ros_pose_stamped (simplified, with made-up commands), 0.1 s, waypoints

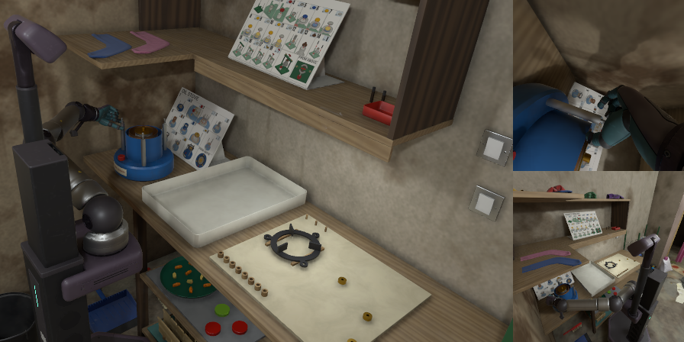R 435 623 187, 80 -38 -47, 43 90 0, 37, tips 15 11 124, 15 82 126, 6 44 73, -10 40 64, -21 38 57. Base. Camera -425 -1140 1008, 62 64 -46, 75 -66 9
pose: {position: {x: 0.4347, y: 0.6233, z: 0.1872}, orientation: {x: 0.188, y: 0.836, z: -0.113, w: 0.503}}
gripper: {position: 0.0367}
thumb: {thumb_x: 0.0150, thumb_y: 0.0112, thumb_z: 0.1245}
index: {index_x: 0.0152, index_y: 0.0819, index_z: 0.1256}
middle: {middle_x: 0.0064, middle_y: 0.0439, middle_z: 0.0732}
ring: {ring_x: -0.0098, ring_y: 0.0402, ring_z: 0.0644}
little: {little_x: -0.0211, little_y: 0.0383, little_z: 0.0575}
base: {forward: 0.0000, left: 0.0000, turn_left: 0.000}

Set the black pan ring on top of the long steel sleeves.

pose: {position: {x: 0.4347, y: 0.6233, z: 0.1972}, orientation: {x: 0.189, y: 0.835, z: -0.117, w: 0.503}}
gripper: {position: 0.0365}
thumb: {thumb_x: 0.0148, thumb_y: 0.0113, thumb_z: 0.1245}
index: {index_x: 0.0153, index_y: 0.0824, index_z: 0.1255}
middle: {middle_x: 0.0064, middle_y: 0.0436, middle_z: 0.0742}
ring: {ring_x: -0.0099, ring_y: 0.0404, ring_z: 0.0656}
little: {little_x: -0.0209, little_y: 0.0384, little_z: 0.0579}
base: {forward: 0.0000, left: -0.0007, turn_left: 0.000}
